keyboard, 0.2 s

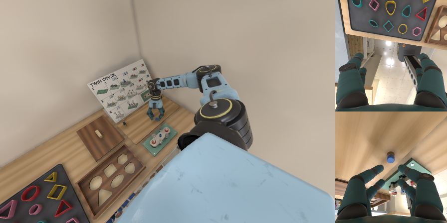R -76 615 457, -3 94 -34, 99 0 -11, 29, tips 19 -23 131, 19 22 131, -19 22 131, -19 -22 131. L -430 398 -226, 0 100 0, 56 0 83, 112, tips 19 66 131, 19 -66 131, -19 -66 131, -19 66 131. Base. Head -56 51. Camera 687, 0 77 64, 100 0 0

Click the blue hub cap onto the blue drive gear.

R> a1 f14 w1
